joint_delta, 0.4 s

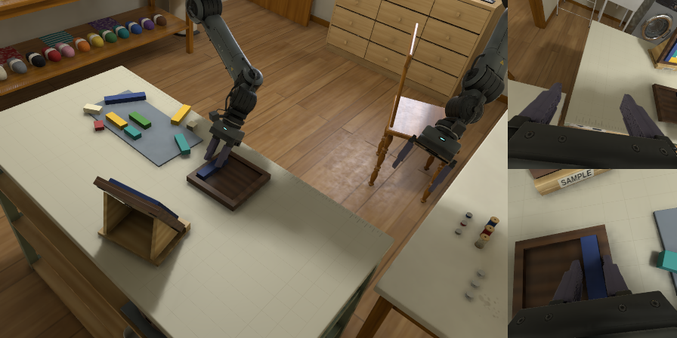R joints -6 18 -60 82 51 -45 -140, 333 -155 57, 56 -21 -80, -35 -94 0, 35. L joints -43 67 -1 108 -8 1 -120, 387 403 251, 68 -36 -64, -36 -92 13, 94. Torso joints 786. Base. Camera 1255 179 939, -72 -16 -68, -30 95 10

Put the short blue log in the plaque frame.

R506493505470475515520465 B500500500
